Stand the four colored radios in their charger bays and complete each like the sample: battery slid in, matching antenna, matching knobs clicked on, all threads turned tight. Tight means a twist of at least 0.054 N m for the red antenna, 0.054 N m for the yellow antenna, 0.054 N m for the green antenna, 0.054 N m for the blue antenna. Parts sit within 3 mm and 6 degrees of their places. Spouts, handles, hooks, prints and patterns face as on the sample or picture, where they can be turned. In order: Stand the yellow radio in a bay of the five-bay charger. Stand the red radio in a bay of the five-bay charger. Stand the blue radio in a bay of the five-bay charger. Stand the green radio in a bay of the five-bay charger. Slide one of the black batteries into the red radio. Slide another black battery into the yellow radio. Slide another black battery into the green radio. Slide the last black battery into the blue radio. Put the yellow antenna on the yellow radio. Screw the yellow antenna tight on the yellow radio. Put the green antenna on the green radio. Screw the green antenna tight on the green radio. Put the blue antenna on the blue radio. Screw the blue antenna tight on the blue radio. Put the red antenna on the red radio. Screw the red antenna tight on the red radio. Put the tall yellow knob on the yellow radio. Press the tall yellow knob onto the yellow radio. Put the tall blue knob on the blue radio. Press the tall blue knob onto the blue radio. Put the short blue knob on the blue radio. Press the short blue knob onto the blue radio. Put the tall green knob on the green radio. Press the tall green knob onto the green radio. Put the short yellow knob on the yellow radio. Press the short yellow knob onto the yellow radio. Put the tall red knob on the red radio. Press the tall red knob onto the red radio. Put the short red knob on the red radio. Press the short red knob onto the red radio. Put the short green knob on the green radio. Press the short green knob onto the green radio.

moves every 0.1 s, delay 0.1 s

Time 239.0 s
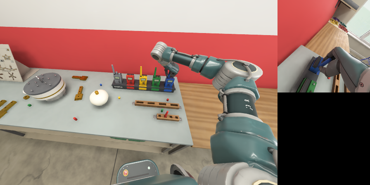C549 R555605380502599516600499491002t515534624i516556625m507545563r490543556l478542551e585553314 E491550

Re497492501
Re497491501
Re497494501
Re499497500
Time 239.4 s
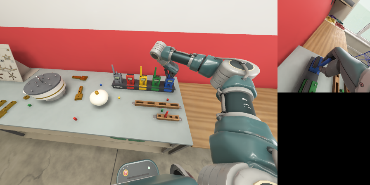C549 R555605380503599516599499486002t516534624i516556625m507545563r490543556l478542551e584552315 E491550

hold
hold
R499500499500498500500t501509497i501491497
R499500499500495500500t500502500i500498500
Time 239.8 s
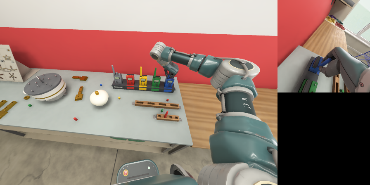C549 R555606380503599516599499487002t516534624i516556625m507545563r490543556l478542551e584552315 E491550

R500500499500486500500t500499500i500501500
R500500499499475500500t500498500i500501500
R501500499499461500500t500498500i500502500
R501499500500451500500t500498500i500502500e538494471
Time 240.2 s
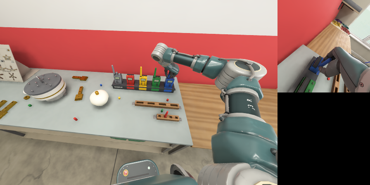C549 R555606380500599515600499507005t516532624i516559626m507545563r490543556l478542551e588552312 E491550

R501498500500446500500t500494500i499508499m500499503r500499502l500499502
R500498500500444500500m500498504r500497504l500499503
R500498500500444500500t499497500m499499507r500497505l501498506
R500498500500445500500t499500500m499500506r500499506l500499504e527501467
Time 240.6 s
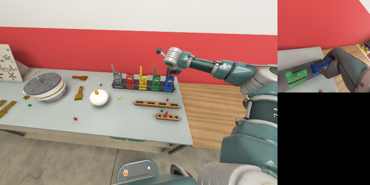C549 R555606380489599510568500573012t516527624i515565625m507544566r490541558l478541553e604550299 E491550

R500498501501451501500m500500505l500500503
R499498501501456501500r500501503l500500502e511498484
R499499501500459501500m500500502r500500502
R499498501500460501500m500500502r500500502l501500501
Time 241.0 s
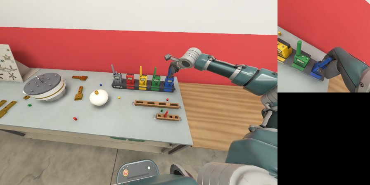C549 R554606380486599500502501600013t515527624i515568625m507543572r490540564l478540557e612550289 E491550

R499498501500461501500l501500501
R499498501501461500500
R498498500501459500500l500499501
R497499499500457500500e480517524
